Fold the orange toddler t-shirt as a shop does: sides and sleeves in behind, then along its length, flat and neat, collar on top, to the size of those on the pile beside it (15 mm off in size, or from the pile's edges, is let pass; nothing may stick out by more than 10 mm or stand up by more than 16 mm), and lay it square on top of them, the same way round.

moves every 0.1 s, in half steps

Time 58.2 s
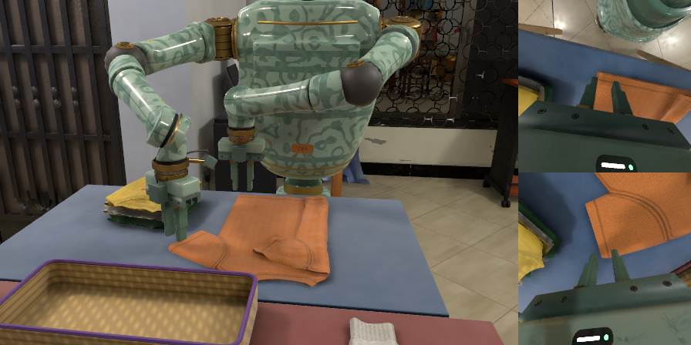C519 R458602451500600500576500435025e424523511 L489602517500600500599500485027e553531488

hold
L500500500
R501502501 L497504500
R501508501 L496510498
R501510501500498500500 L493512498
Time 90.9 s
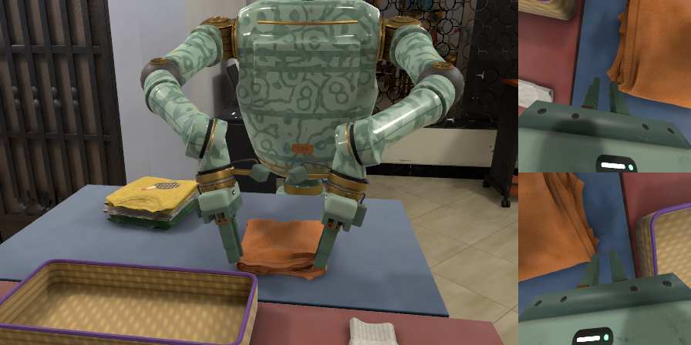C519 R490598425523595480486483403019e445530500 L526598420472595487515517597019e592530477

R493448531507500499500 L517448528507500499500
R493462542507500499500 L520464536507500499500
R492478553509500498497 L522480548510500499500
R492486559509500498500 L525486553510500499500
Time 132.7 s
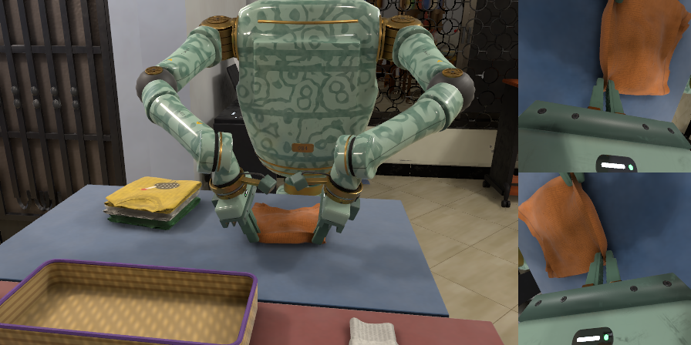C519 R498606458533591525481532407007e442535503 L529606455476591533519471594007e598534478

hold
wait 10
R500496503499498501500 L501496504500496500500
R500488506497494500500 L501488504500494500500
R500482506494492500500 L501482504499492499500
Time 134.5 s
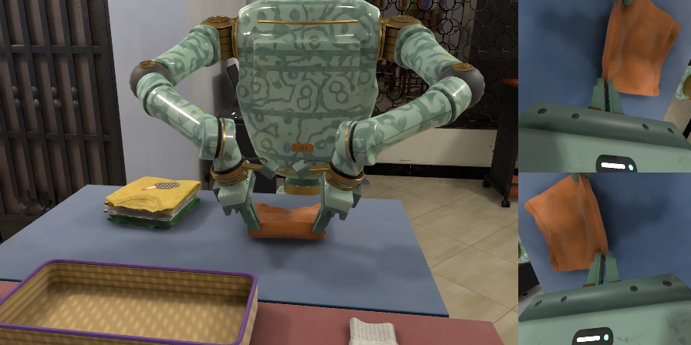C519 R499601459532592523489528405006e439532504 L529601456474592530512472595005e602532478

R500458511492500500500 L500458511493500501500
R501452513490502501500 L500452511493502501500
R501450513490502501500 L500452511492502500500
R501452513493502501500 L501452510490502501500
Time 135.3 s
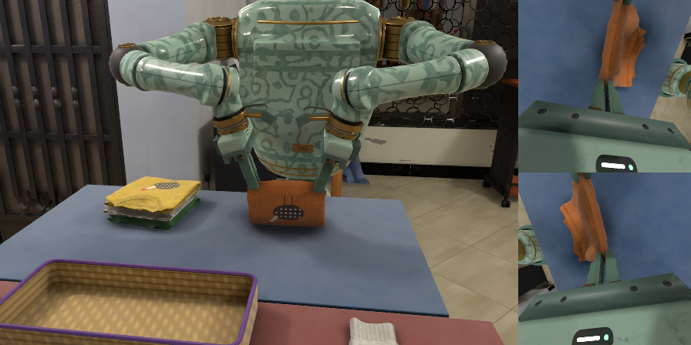C519 R498579465531595507486512402006e427523508 L529579460473595516514487598005e611520477

R498440515489500502500 L497440514489502502500
R498440515489502502500 L497440514489502502500
R498440515489502502500 L497442514489500502500
R497444511490500501500 L497444511489500502500
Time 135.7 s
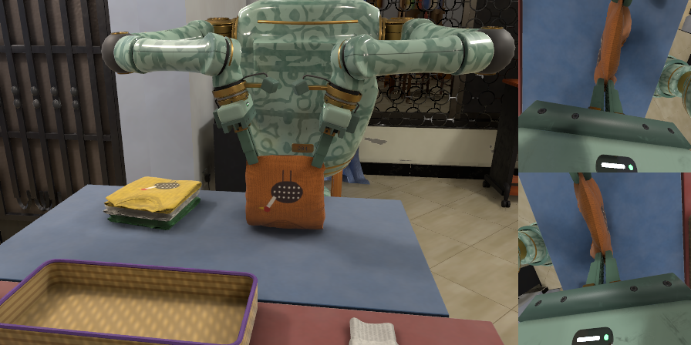C519 R498567468529596499485503401006e423517511 L528566463471595508514496599005e614514477

R495446507493500501500 L495446507490500501500
R496448504493500501490 L496448504492500500500
R496450504493500501500 L496450504493500501500
R494450505491500502500 L494450505493502501500
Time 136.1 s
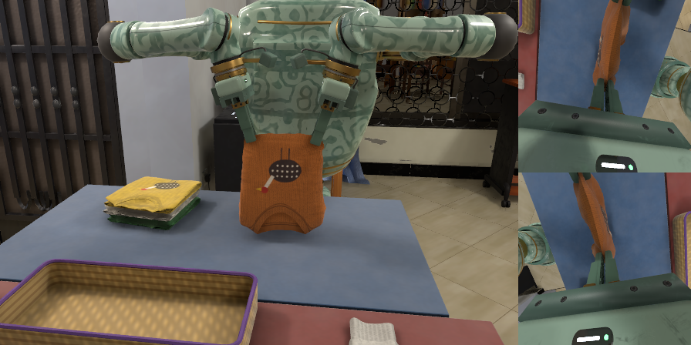C519 R497557469529596494485498401004e421511512 L528557464471596503514502599005e614507477

R494448505491500502500 L494450505493502501500
R496448504492500500500 L494450505490500501500
R497452506493500501500 L494452503491500502500
R498470504496500501500 L497470503496500501500
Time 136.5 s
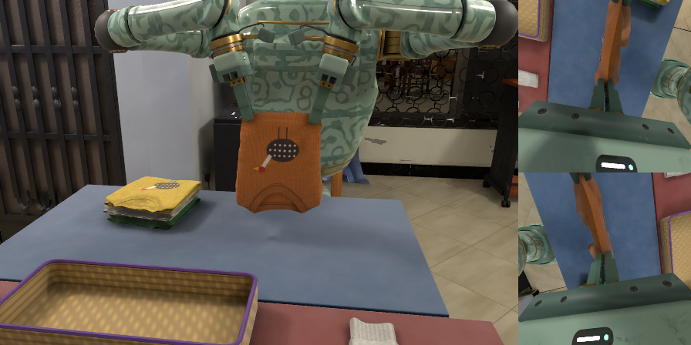C519 R496546470527595488485492402004e419505514 L526546465470595497515508599005e614501478

hold
hold
hold
hold
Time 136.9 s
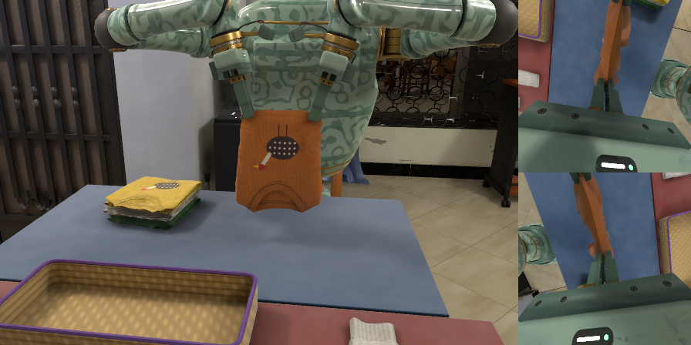C519 R496545470527595488485492401004e419505514 L526545465470595497515508599005e614500478

hold
L500498500
hold
hold
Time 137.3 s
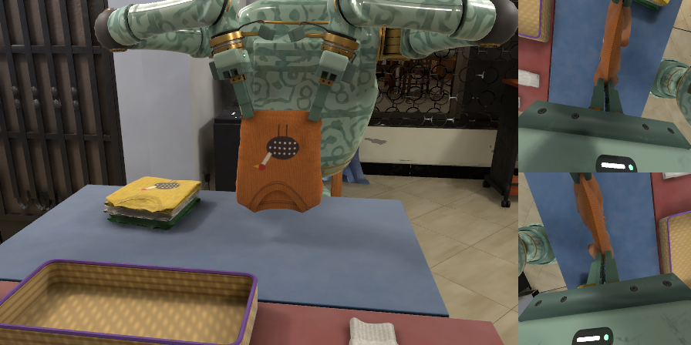C519 R496545470527595488485492401004e419505514 L526545465470595497515508599005e614500478

hold
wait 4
R503492497497500500500 L504492499497500500500
R509484492496500501500 L510484493496500501500
R513478491494500500500 L513478491496500501500
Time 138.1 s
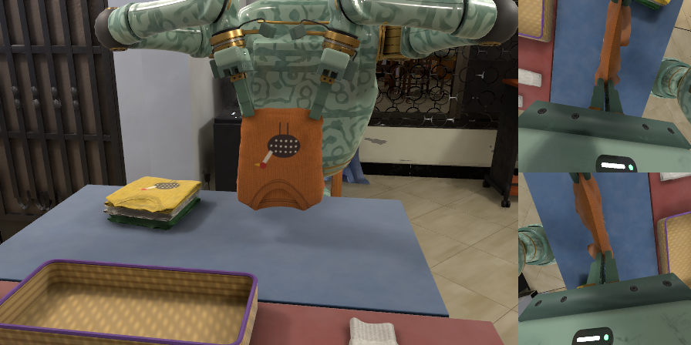C519 R496544469527595486485490402004e420504514 L527544464470595495515510598005e615500478

R517476489494500500500 L516476488494500500500
R516474488494500500500 L516476488494500500500
R515474489493500501500 L515476489494500500500
R513478491 L513478491496500501500
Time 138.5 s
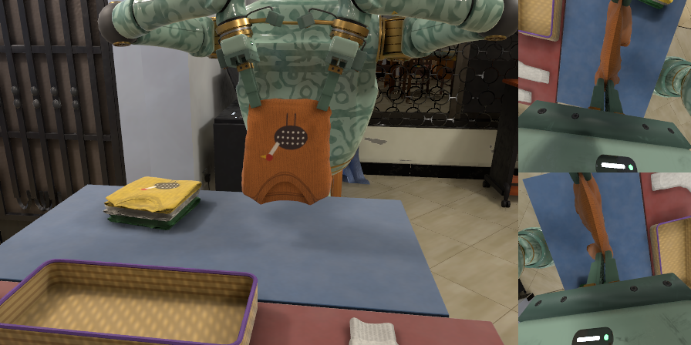C519 R499540466527595483485487402004e423501512 L530539462469595492515513598005e617497480

R512482492496500501500 L512482492496500501500
L506488495
R503496500
hold
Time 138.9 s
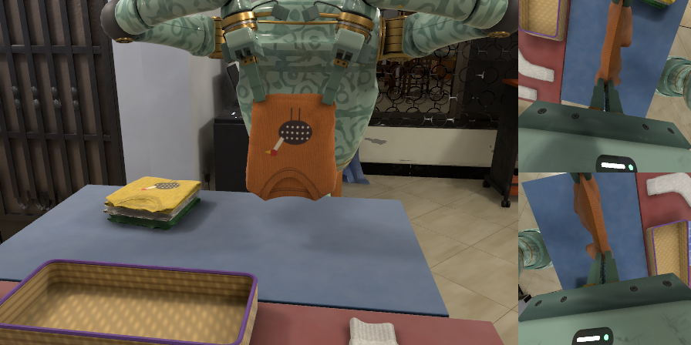C519 R501537465526595481485484402004e424499511 L532536460469595490515515598005e619496480

hold
L501500501
hold
hold
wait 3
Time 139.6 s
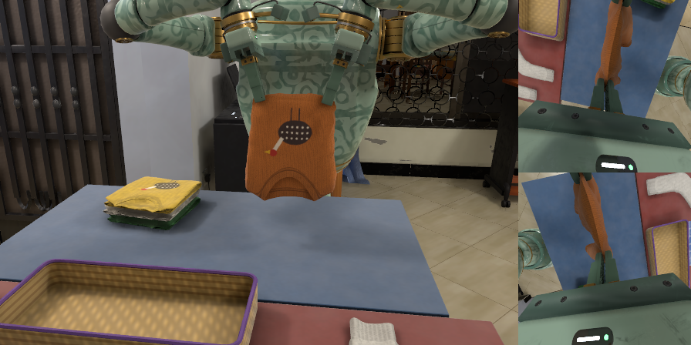C519 R501537465527594481485484402004e424499511 L532537460469595490515515598005e619496480

B499498499
B496493498
R499498501 B492486496
B488479494
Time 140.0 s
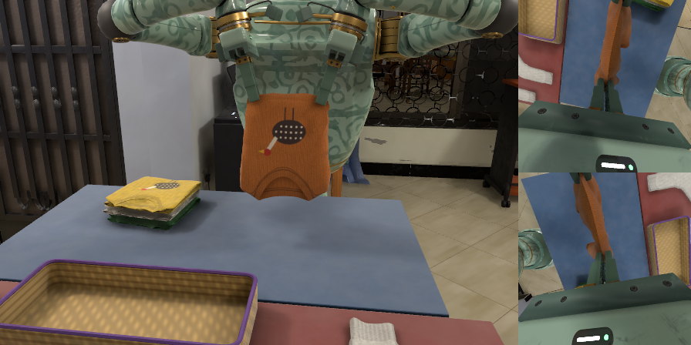C519 R497537468526595481484485402004e422499513 L528537463469594491516515598005e616496482

B484473492
B481467490
B479463489
B477459488
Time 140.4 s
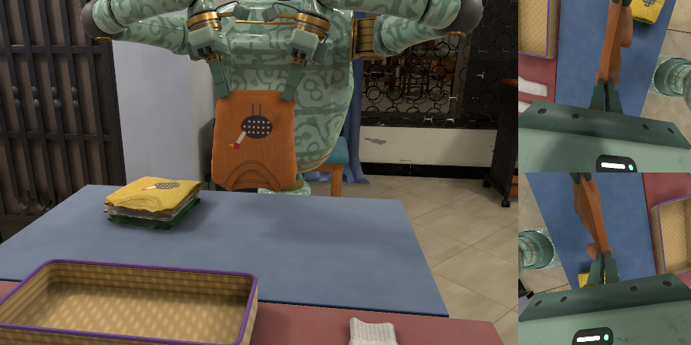C519 R483537478526595480482484403004e408499526 L514537472469595491518515597005e601496489

B475456487
B473455486
B472454486
B473454486
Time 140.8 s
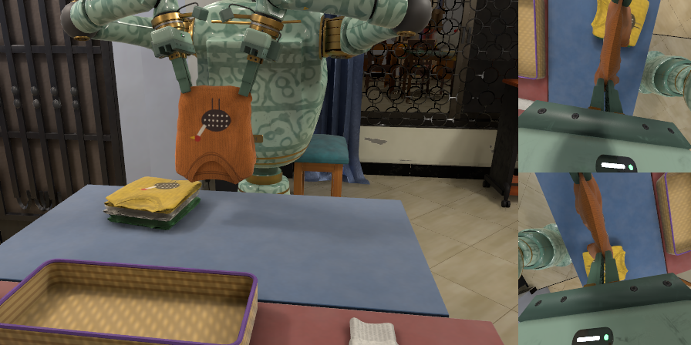C519 R459537496525594479478484404004e389499545 L489536489468595493522515596005e580496501

B475456487
B476458487
B478461488
B480465490
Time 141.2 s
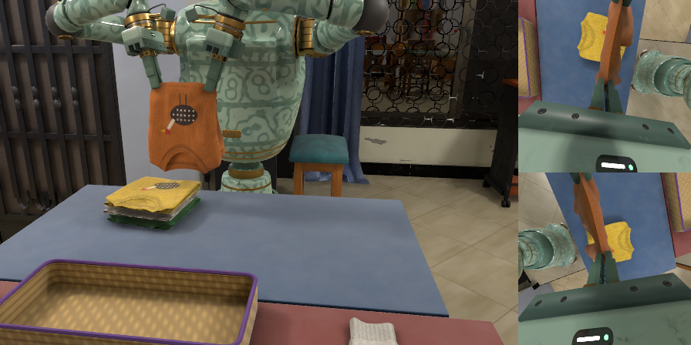C519 R440537512524594478474484405004e371499564 L470536504468595494526515595005e561496512

B483471492
B486476493
B490483494
B494489496
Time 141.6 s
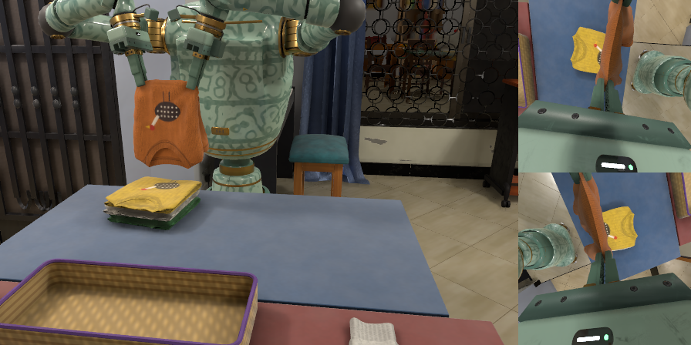C519 R430537521524594477472484405004e361499575 L460536512468595494528515595005e550496519

hold
hold
hold
hold
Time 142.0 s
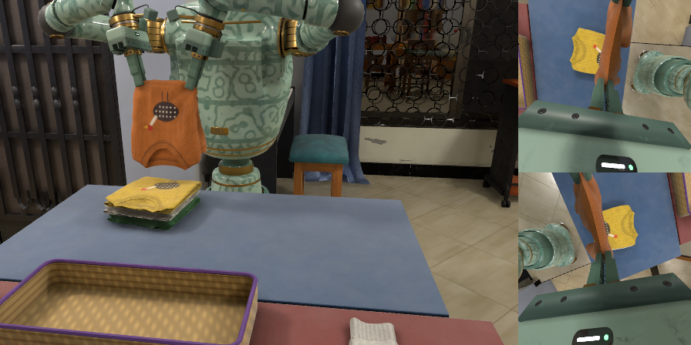C519 R430537521524595478472484405004e360499576 L460537512468595494528515595005e549496520

hold
hold
hold
hold
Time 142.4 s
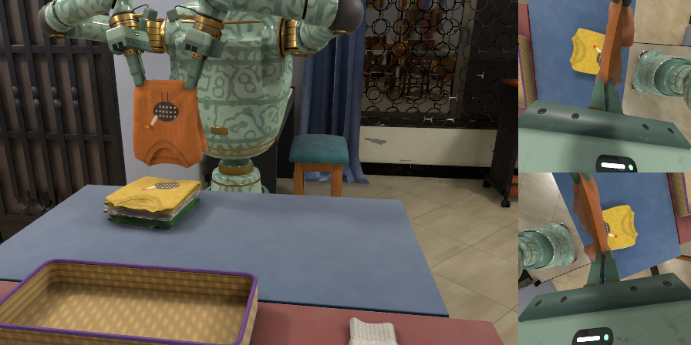C519 R430537521524595477472484405004e360499576 L460537512468595494528515595005e549496520

hold
hold
hold
hold
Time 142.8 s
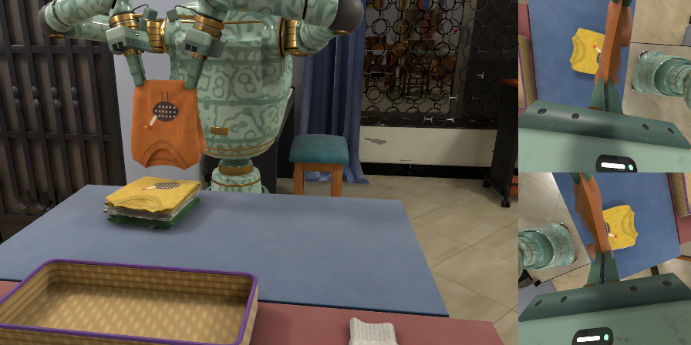C519 R430537521524594477472484405004e360499576 L460537512468595494528515595005e549496520

hold
hold
hold
hold
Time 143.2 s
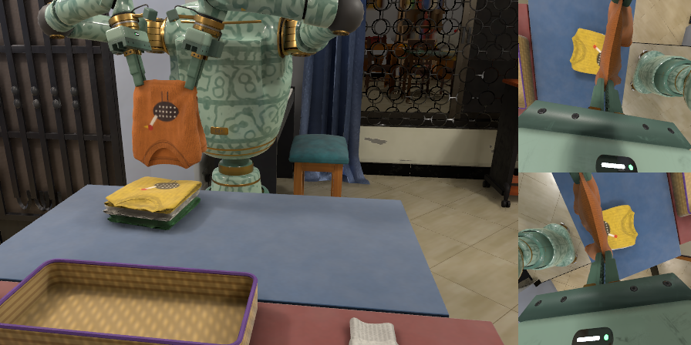C519 R430537521524594477472484405004e360499576 L460537512468595494528515595005e549496520

hold
hold
hold
hold
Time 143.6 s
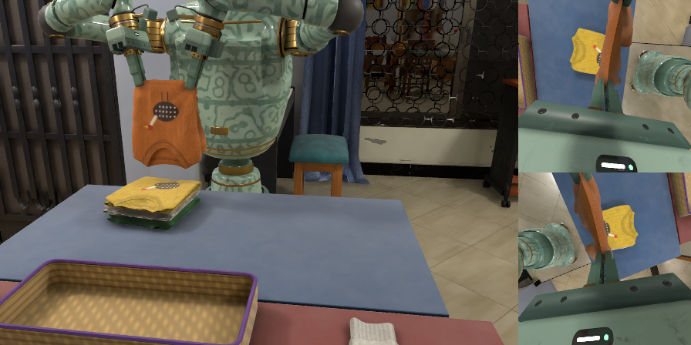C519 R430537521524594477472484405004e360499576 L460537512468595494528515595005e549496520

hold
hold
hold
hold
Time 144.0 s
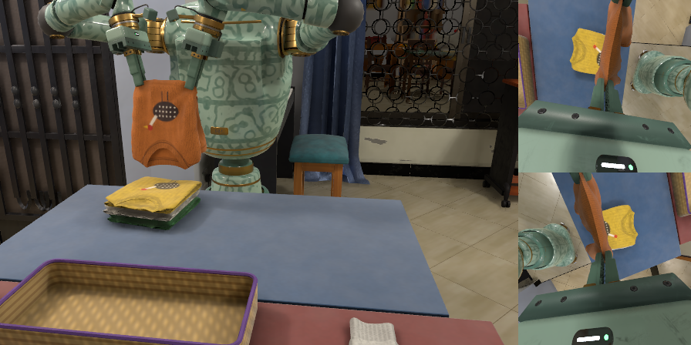C519 R430537521524594477472484405004e360499576 L460537512468595494528515595005e549496520

hold
R496500487 L496500487
R490500471497500500500 L490500471497500500500
R486500461496500501500 L486500461496500501500
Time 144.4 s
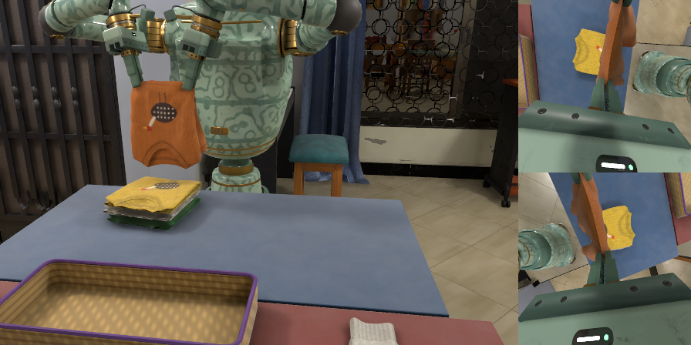C519 R429537517524594477472484405004e361499576 L458537508468595494528516595005e547496520

R483500458496500501500 L485500457496500501500
R485500454496500501500 L485500454496500501500
R484500450494502503500 L484500450494500503500
R480500445494502503500 L482500445494500503500
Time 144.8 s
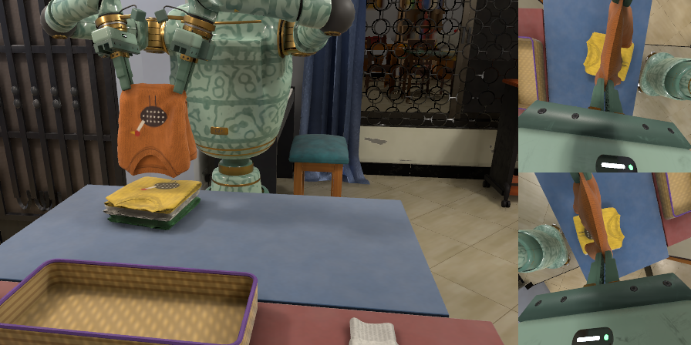C519 R425537506522594474472481406004e364499573 L455537498467594491528519594005e543496519

R480500443494500503500 L481500444494500503500
R480500443493500501500 L480500443493500501500
R480500443493500501500 L478500441493500501500
R477500440494500503500 L480500440493500501500
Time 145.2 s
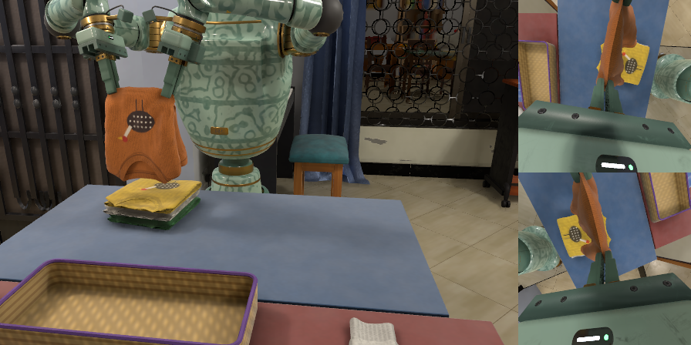C519 R421537494522593471473477407004e368500569 L451537485466593488527522594005e537496518

R478500441494500503500 L480500440494500503500
R480500443493500501500 L480500440494500503500
R480500443493502501500 L480500443494500503500
R480500445494502503500 L481500447493500501500
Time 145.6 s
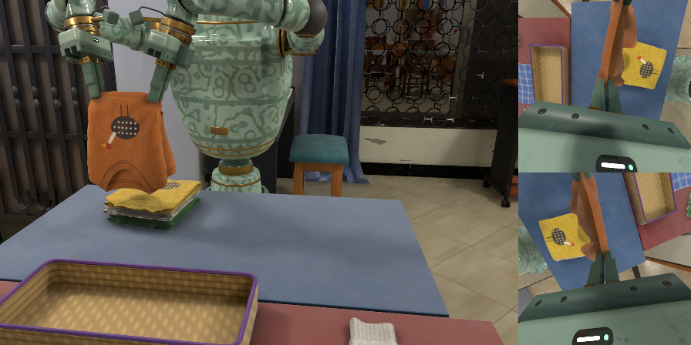C519 R416538481521592467473473408004e374500565 L446538472465592485527525593005e528497518

R482500448494500503500 L482500448493500501500
R484500453 L484498453494500503500
R485500457496500501500 L483498455494500503500
R486498461494502503500 L486498461
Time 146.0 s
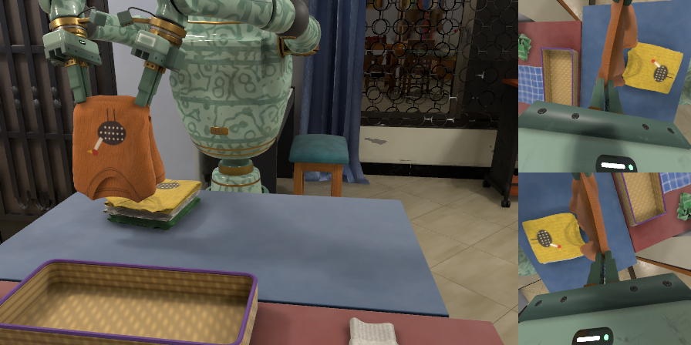C519 R413538472520592466473471408004e382500560 L443538463464592482527528592005e518498519

R489498467 L489498467496500501500
R494498481 L494498481
hold
L500498500
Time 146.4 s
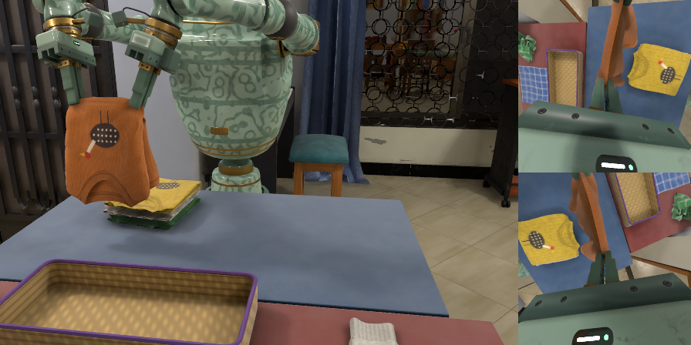C519 R412538467519591464473469409004e387500558 L442538458463591481527530591005e511499521

hold
hold
hold
hold
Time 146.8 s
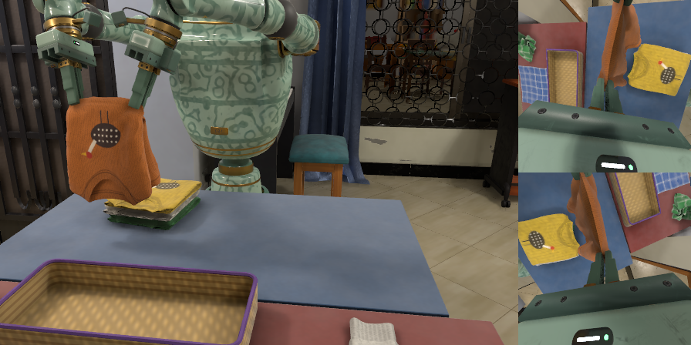C519 R412538467519591464473469409004e387500558 L442538458463591481527530591005e511499521

hold
hold
hold
hold
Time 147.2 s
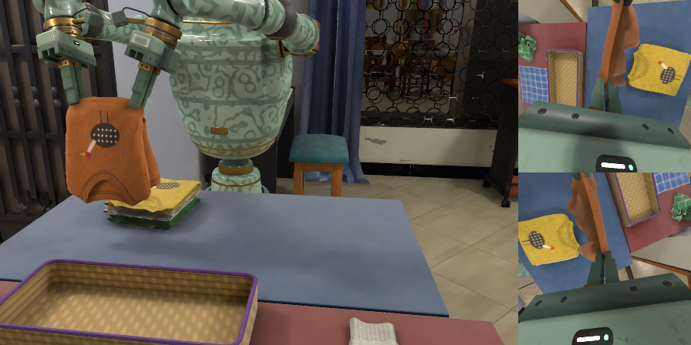C519 R412538467519591464473469409004e387500558 L442538458463591481527530591005e511499521

hold
hold
hold
hold
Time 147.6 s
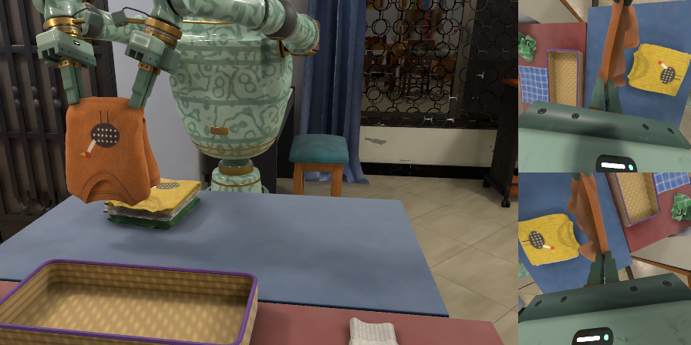C519 R412538467519591464473469409004e387500558 L442538458463591481527530591005e511499521

hold
hold
hold
hold
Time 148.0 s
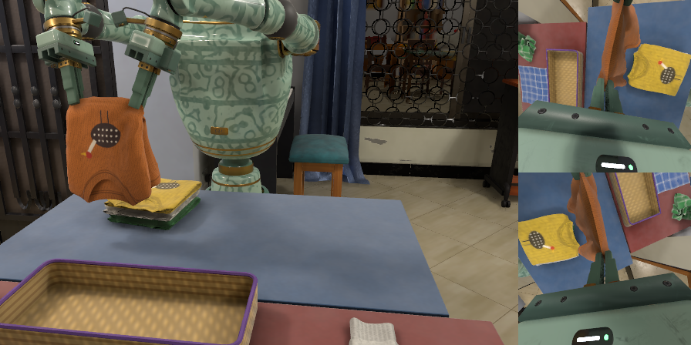C519 R412538467519591464473469409004e387500558 L442538458463591481527530591005e511499521

hold
hold
hold
hold
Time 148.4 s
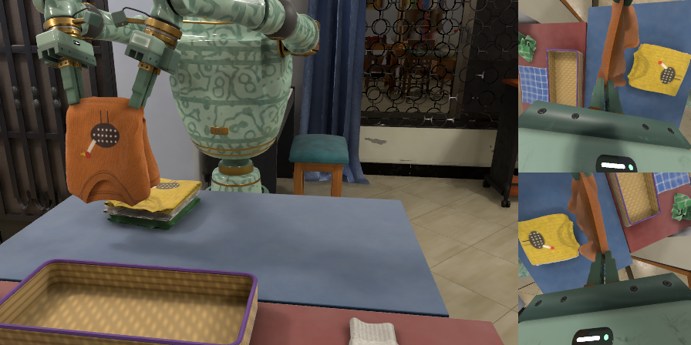C519 R412538467519591464473469409004e387500558 L442538458463591481527530591005e511499521

hold
hold
hold
hold
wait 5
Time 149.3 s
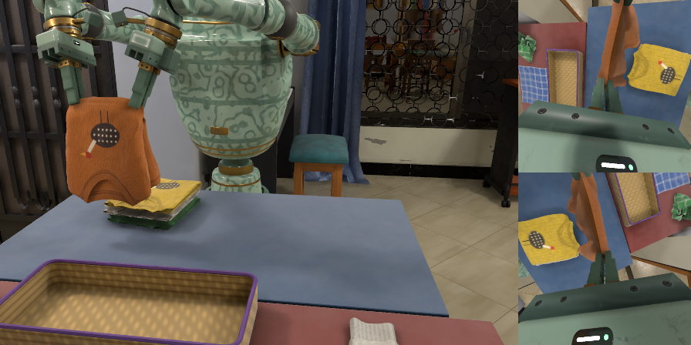C519 R412538467519591464473469409004e387500558 L442538458463591481527530591005e511499521

R500514497 L501514499501500499500
R502532496501500499500 L502530496
R500540494504500499500 L500540494504500499500
R500538494504500499500 L500538494504498499500
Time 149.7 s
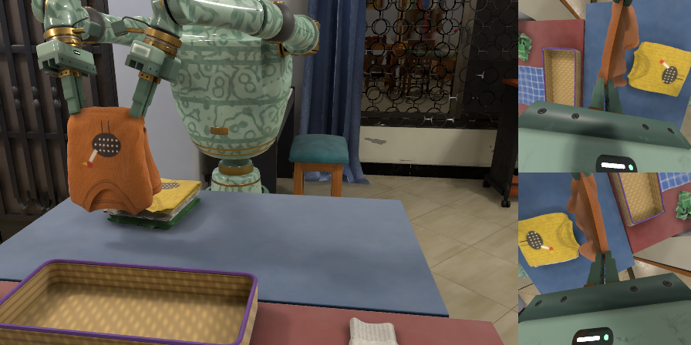C519 R412543466520592465473471408004e389503557 L442543458464592483527528592005e509501521

R500538497504500499500 L502538496
R500538497504500499500 L502536496501500499500
R500538494504500499500 L500536494504500499500
R500538497 L500536494504500499500
